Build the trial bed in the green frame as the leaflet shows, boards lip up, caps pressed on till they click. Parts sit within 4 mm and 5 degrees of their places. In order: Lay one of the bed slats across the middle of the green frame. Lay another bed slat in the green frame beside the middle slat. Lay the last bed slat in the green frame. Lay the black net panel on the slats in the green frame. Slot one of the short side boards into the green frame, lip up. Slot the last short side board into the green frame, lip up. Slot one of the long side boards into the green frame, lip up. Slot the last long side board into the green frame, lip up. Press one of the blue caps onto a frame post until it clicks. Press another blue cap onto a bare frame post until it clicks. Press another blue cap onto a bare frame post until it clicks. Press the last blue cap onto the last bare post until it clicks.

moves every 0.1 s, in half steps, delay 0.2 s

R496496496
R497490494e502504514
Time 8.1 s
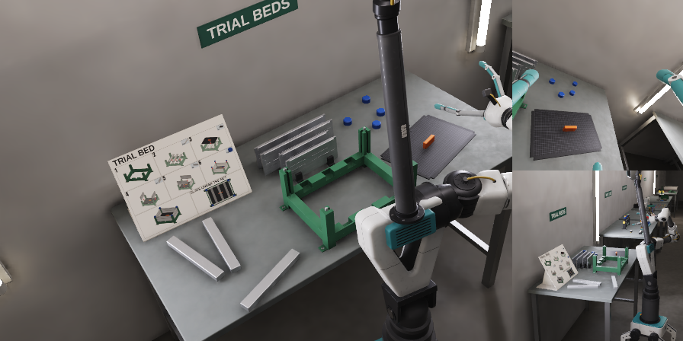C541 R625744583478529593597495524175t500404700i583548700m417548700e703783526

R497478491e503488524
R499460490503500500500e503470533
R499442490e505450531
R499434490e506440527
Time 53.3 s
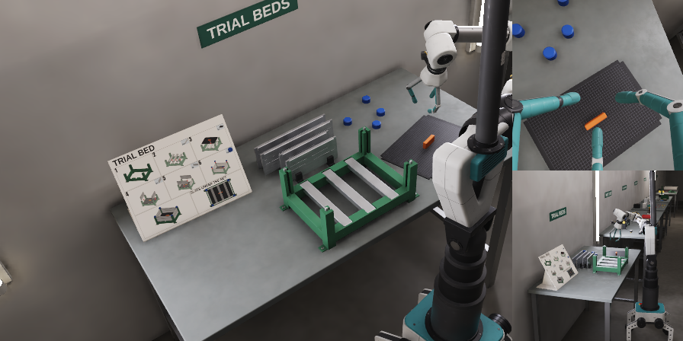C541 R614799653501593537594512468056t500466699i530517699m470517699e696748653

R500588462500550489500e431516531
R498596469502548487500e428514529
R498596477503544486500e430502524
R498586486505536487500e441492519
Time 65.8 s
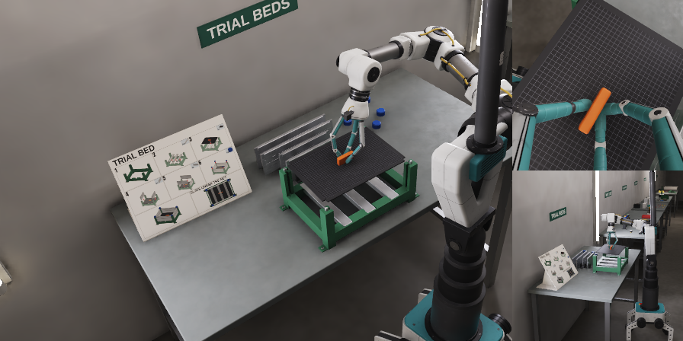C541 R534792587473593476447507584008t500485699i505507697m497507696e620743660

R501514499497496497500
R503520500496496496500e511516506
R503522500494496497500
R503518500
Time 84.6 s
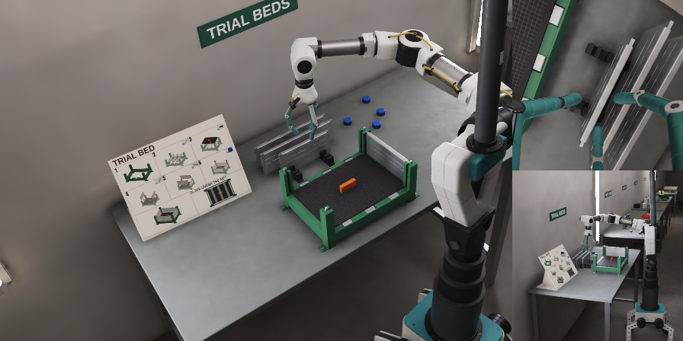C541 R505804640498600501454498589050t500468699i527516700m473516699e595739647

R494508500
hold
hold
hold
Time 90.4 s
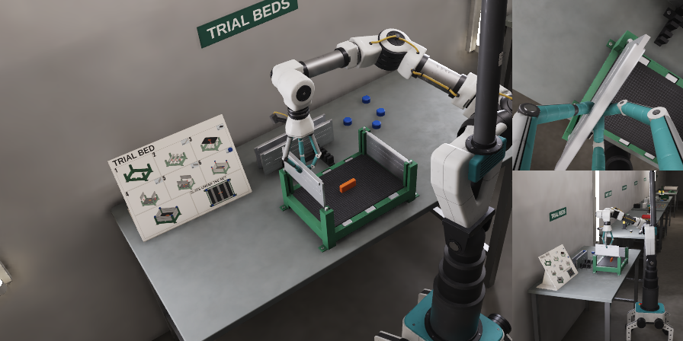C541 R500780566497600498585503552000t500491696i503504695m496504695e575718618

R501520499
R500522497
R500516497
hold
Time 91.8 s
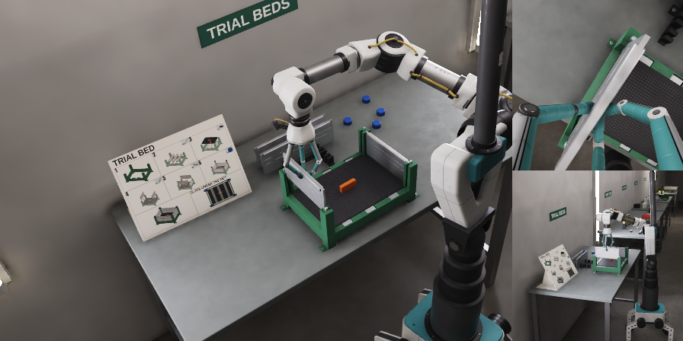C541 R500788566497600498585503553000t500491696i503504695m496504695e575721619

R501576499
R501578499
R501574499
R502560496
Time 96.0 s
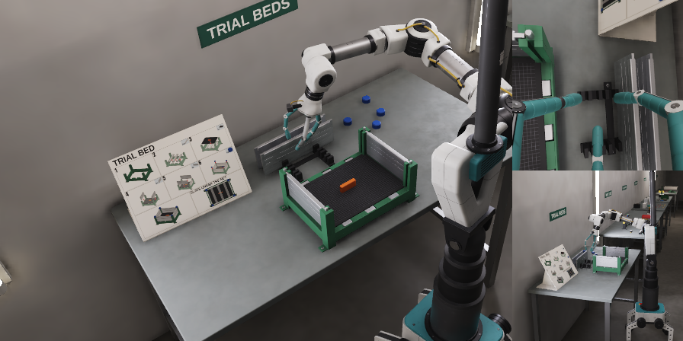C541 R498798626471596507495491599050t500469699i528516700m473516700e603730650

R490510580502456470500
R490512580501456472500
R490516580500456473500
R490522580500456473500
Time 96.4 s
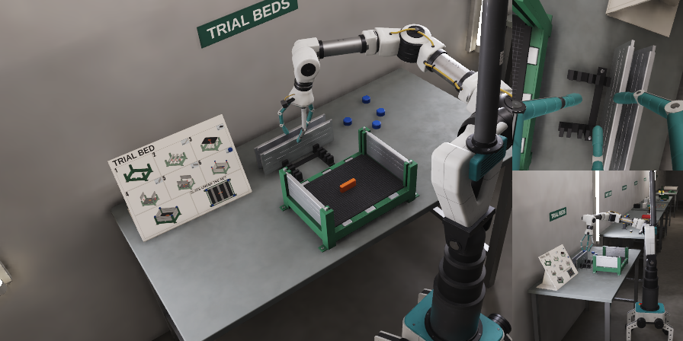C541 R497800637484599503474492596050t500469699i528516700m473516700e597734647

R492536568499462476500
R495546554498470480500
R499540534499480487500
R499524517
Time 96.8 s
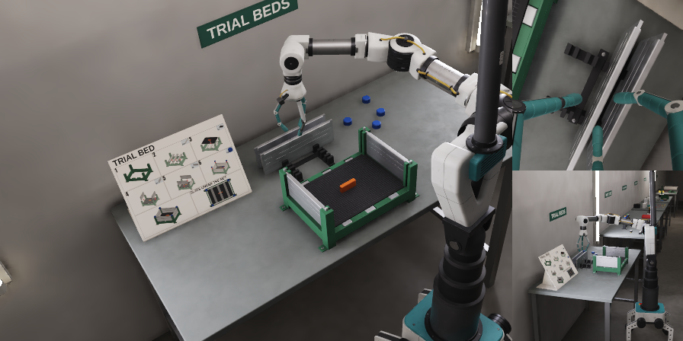C541 R497805649497600500454499589050t500469699i528516700m473516700e588738642

hold
hold
hold
hold
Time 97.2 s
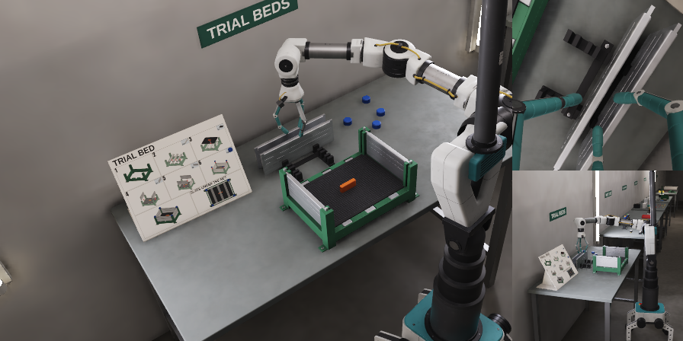C541 R497808651500600499450500586050t500469699i528516700m473516700e586740640

R500522497t500502500i497499500m503498500
R499544499503500500500t500508500i492496500m508495500
R499562499t500512500i489494500m511494500
R499564499t500512500i489494500m511494500
R500546497t500512500i489494500m511494500
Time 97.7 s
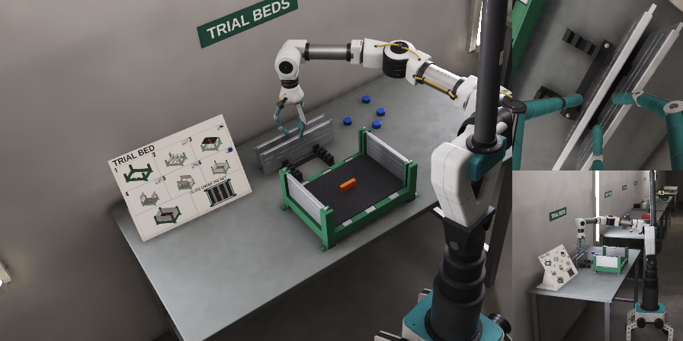C541 R497812651500600500450500586039t500474699i523513700m478513700e586743641

Rt500504499i494497498m506496498
Rt500514495i482489492m518489492
R500502497t500524489i470482483m531481483
Rt500531485i464478478m536478477
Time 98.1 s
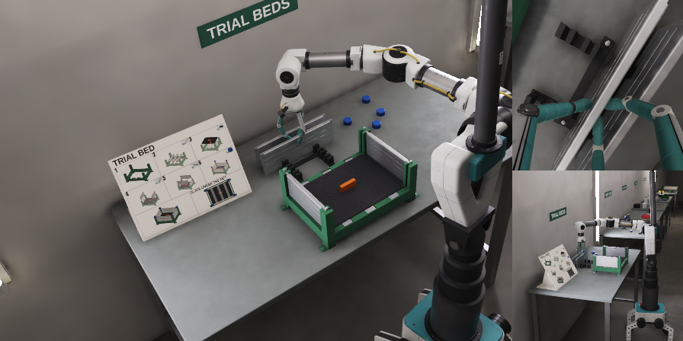C541 R497819651500600501450499586014t500485699i511507699m490507699e586746641

Ri469480481m531480480
Rt500530487i467479481m533479480
hold
hold
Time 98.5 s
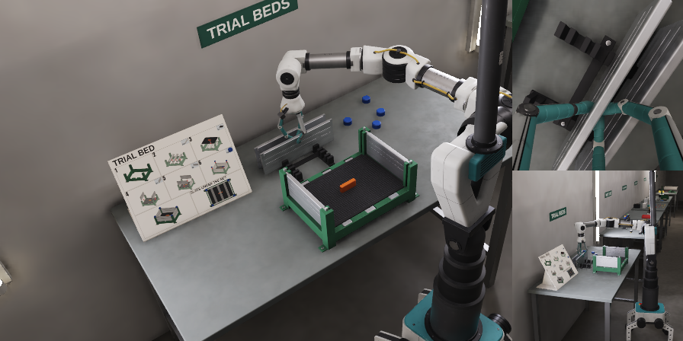C541 R497819651500600500450500586001t500490696i504504696m497504696e586746641

Ri468479480
R500484497
R501460499
R500434497
R502414496
R509402483
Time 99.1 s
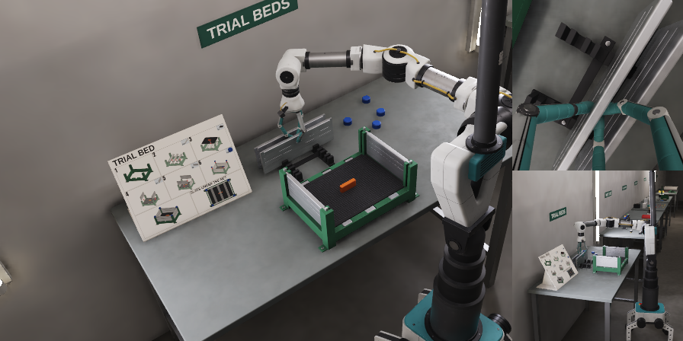C541 R497815651500600500450500586001t500490696i504504696m497504696e586744641

R520390465500500500500
R535390440
R548396417499500499500
R559408402
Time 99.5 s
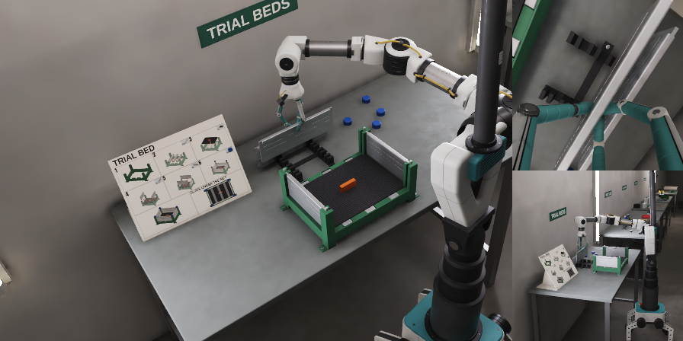C541 R499800648499600500450499586000t500490696i504504696m497504696e588736641

R565418393497500497500e542448516
R566422389
R568426388497500497500
R568432388
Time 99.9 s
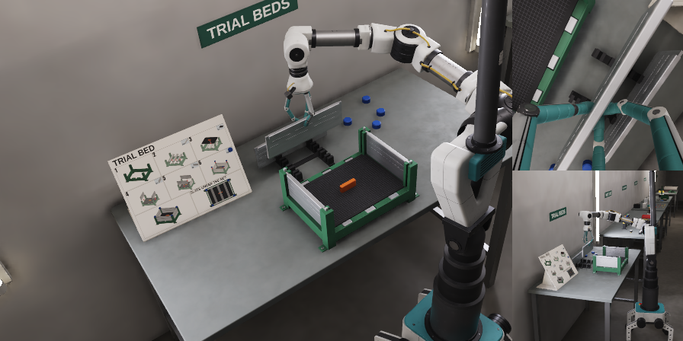C541 R507787633500600500450500586000t500490696i504504696m497504696e595727644

R566438389496500498500
R557458403
R545488425497500497500
R529508452497500497500
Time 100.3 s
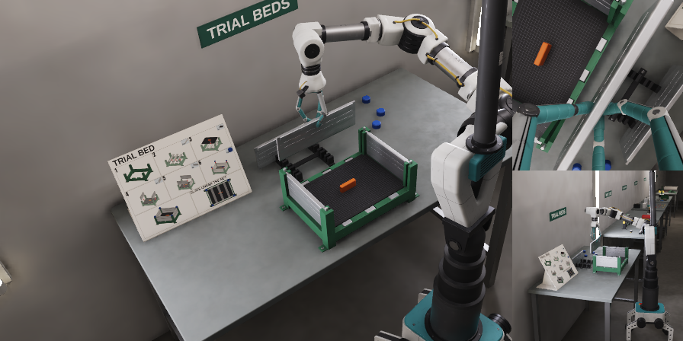C541 R517778616500600499450501586000t500490696i504504696m497504696e600721645

R515512472
hold
hold
hold
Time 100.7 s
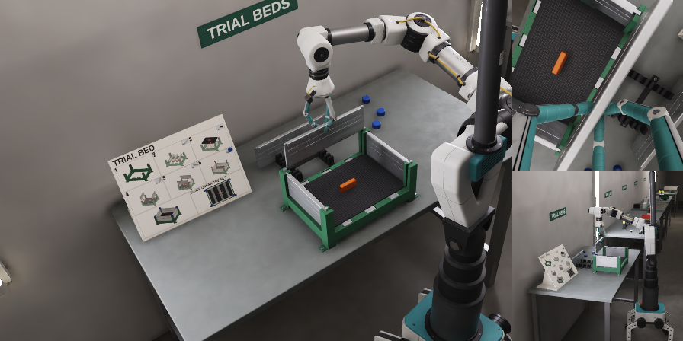C541 R521779611501600498450503586000t500490696i504504696m497504696e601722645

hold
hold
R496500501501500499500
R491502505
R491506505500498497500
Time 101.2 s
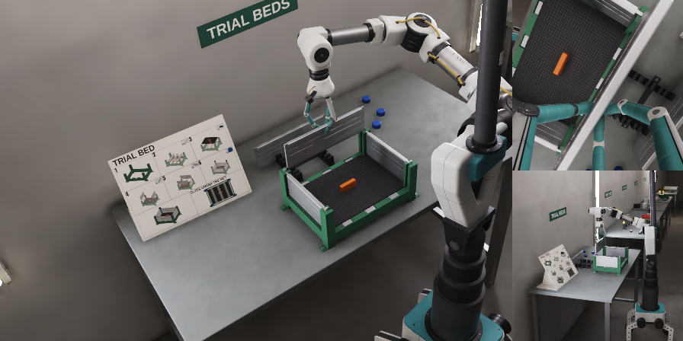C541 R521779610501600497450503586000t500490696i504504696m497504696e601722645

R494508503
R499512501501500499500
R501516499
R500520497
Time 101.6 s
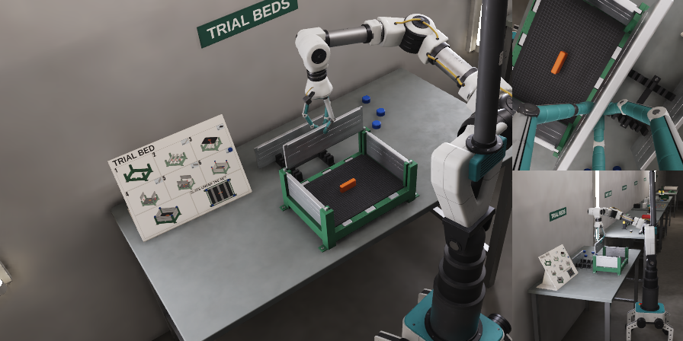C541 R520781612503600497449504586000t500490696i504504696m497504696e600723645

R500522497500500500500
R500516497
hold
hold
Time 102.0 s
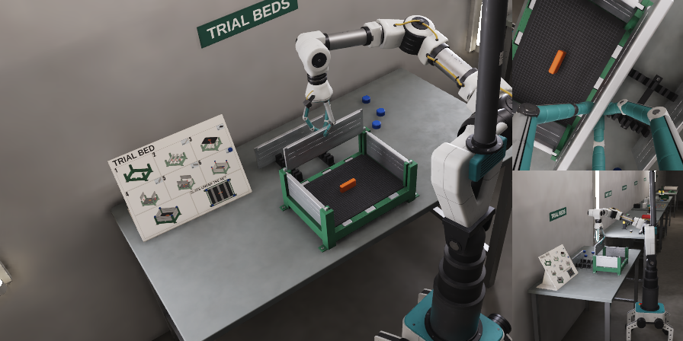C541 R520785612503600498449503586000t500490696i504504696m497504696e600725646

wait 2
R499508496501500499500
R499520496
R499538496
R499552496e498522507
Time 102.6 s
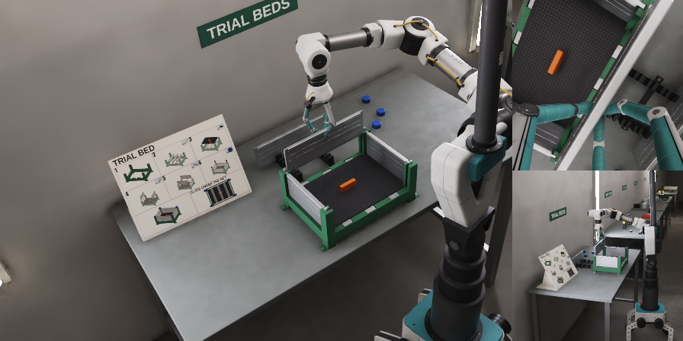C541 R520786612503600498449503586000t500490696i504504696m497504696e600725646

R500566497
R500576497
R500576497
R500572497
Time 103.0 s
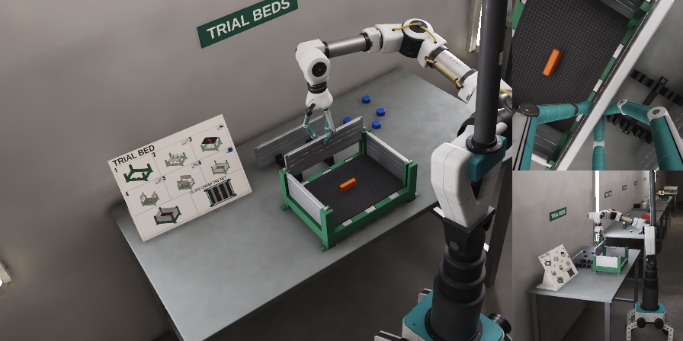C541 R520794612503600498449503586000t500490696i504504696m497504696e599729647

R500560497
R500544497
R500526497
R500512497
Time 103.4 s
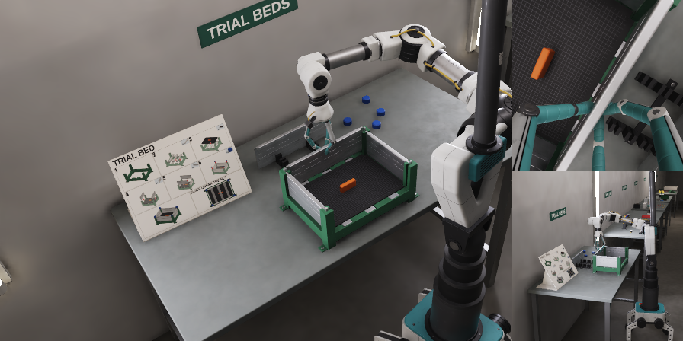C541 R520805612503600498449503586000t500490696i504504696m497504696e599734648

hold
R500506497
hold
Ri468480480
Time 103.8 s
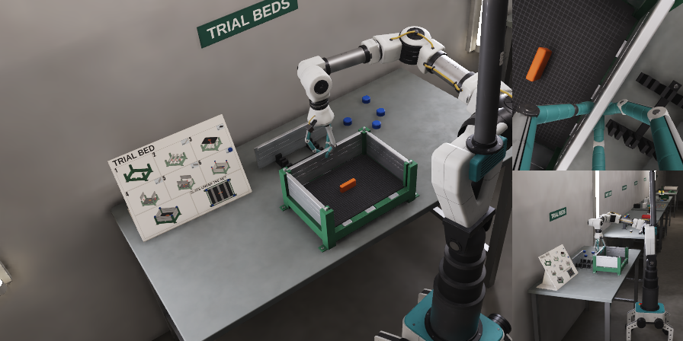C541 R520807612503600498449503586000t500490696i503504696m497504696e599735649

Rt500522491i475484486m525484486
Rt500508497i491494496m509494496
R500504497t500499500i500500501m500500501
Rt500499500i501500500m499500500
R500502497t500498500i501501500m499501500
Rt500498500i501501499m499501499
Rt500494500i507503500m494503500
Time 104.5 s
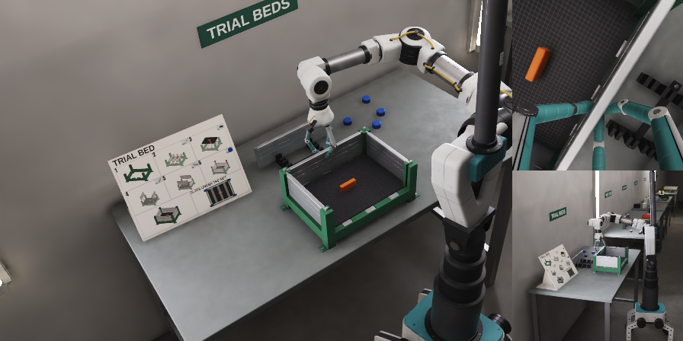C541 R520808612503600498449503586005t500488696i505505697m495505697e599735649

Rt500486502i515507502m485507502
R500494497t500482503i518509503m481509503
R500472497t500488502i514507502m485507502
R500444497501500501500i508504501m492504501
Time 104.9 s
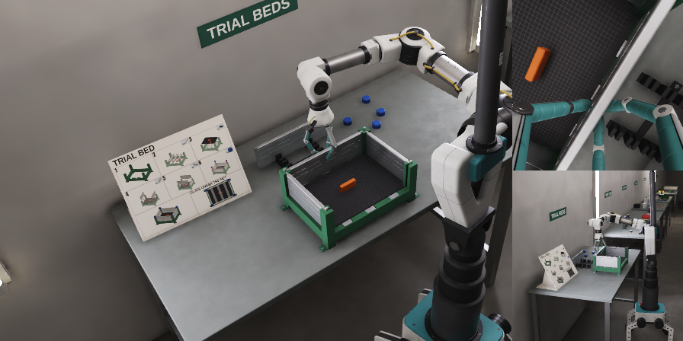C541 R520808612503600498449503586028t500477698i516510698m484510698e599735649

R499420501505500509500
R498412507509500519500
R492424521514500530500
R482444539517500539500e559466522
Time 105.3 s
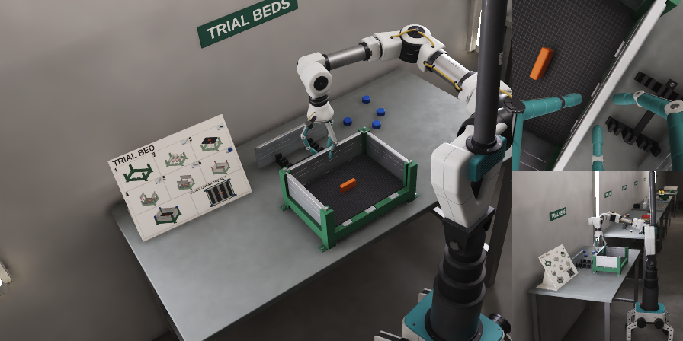C541 R520800612501600499449501586049t500469699i527516699m473515699e601730648

R470470558521500543500e563478526
R459492576521500543500
R449512592518500540500
R440522605514500530500
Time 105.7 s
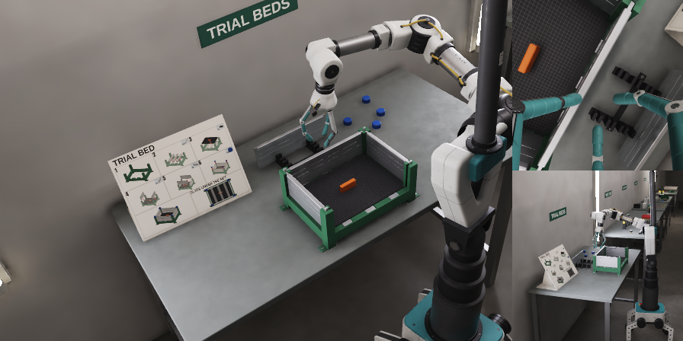C541 R516792619482598509451483585050t500469699i527516699m473516700e610726652

R432530615506500516500
R426530618501500501500
R424530617494500484500
R425530610488500470500
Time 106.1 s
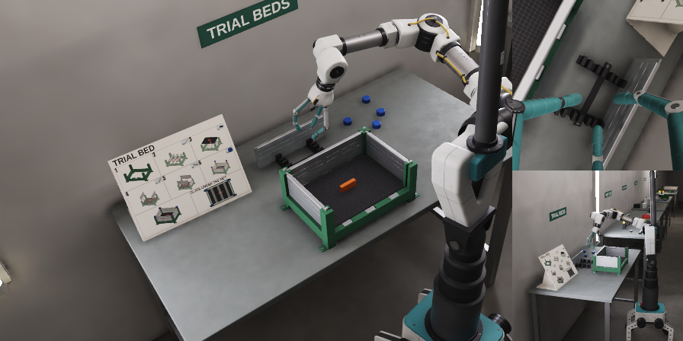C541 R506795636468594515454471584050t500469699i527516699m473516700e612731654

R434530597486500464500
R443532580484500463500
R455536563486500467500
R467540547487500471500
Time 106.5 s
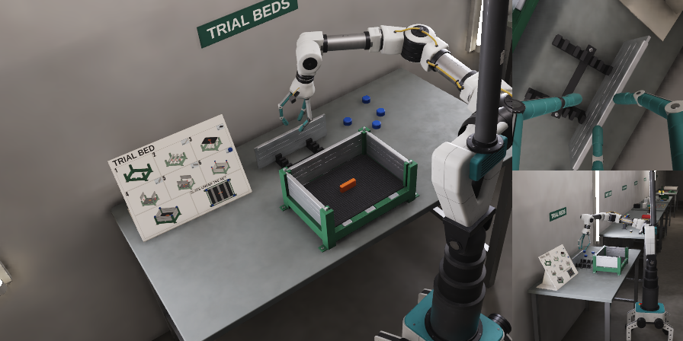C541 R496800653482598509451483585050t500469699i527516699m473516700e595737646

R478540532488500476500
R488528517494500484500
hold
hold
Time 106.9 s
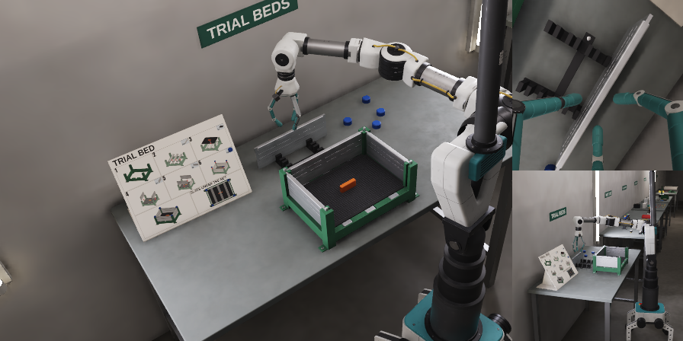C541 R491807660498600500449499586050t500469699i527516699m473516700e577743631

hold
hold
hold
R504522496t500502500i498499500m503498500
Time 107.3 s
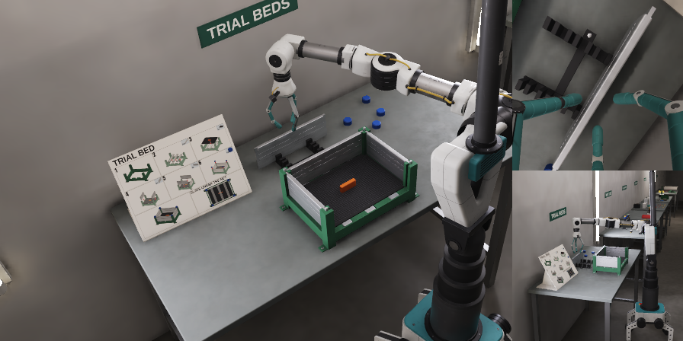C541 R491808661500600500449500586050t500469699i527516699m473516700e575743629

R507544496500502500500t500508500i493496500m508495500
R507564496t500511500i490494500m510494500
R504564496t500511500i490494500m510494500
R503546497t500511500i490494500m510494500
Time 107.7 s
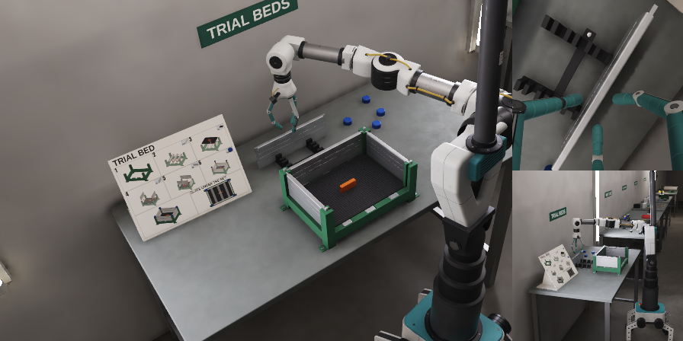C541 R491812661500600500449500586039t500474699i523513699m478512700e576746631

R502526496t500509500i496498500m504498500
Rt500498500i496498500m504497500
Rt500504498i493496497m508495497
Rt500518493i476486490m525486489
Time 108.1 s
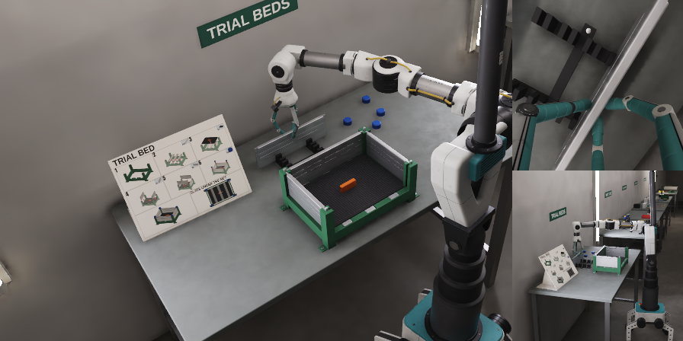C541 R492819661500600500450500586016t500487699i513508699m488507700e577749632

Rt500532487i464479480m537479479
Rt500533485i465478478m536478477
Rt500531486i466479479
R503492497t500529488i468480481m532480480
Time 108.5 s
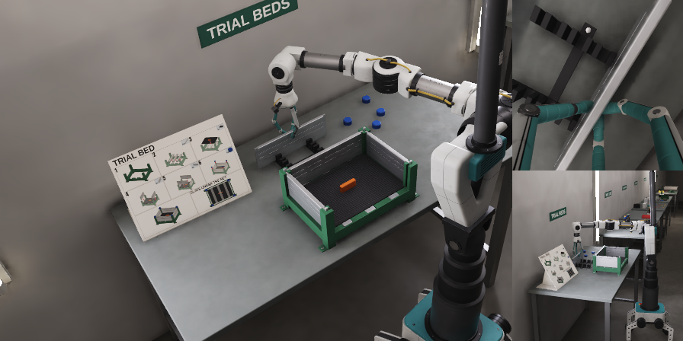C541 R492820661500600500450500586001t500489697i504504696m497503697e577749632

R503492497t500528488i469481482
R503492497503500500500i470481482m531480481
Rt500527489i471482483m530481482
Rt500526489
